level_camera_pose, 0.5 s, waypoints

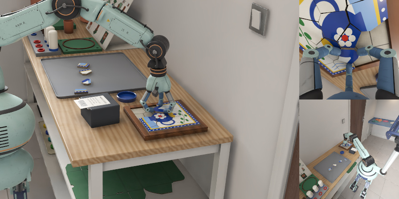R 69 785 1596, 7 100 3, -78 4 63, 45, tips 0 -30 133, 25 14 132, -28 16 133. Base. Camera 813, 2 42 91, 100 -4 0
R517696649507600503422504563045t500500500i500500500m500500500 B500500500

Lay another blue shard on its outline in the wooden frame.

R517696649507600503422504563047t500498500i502501500m498501503
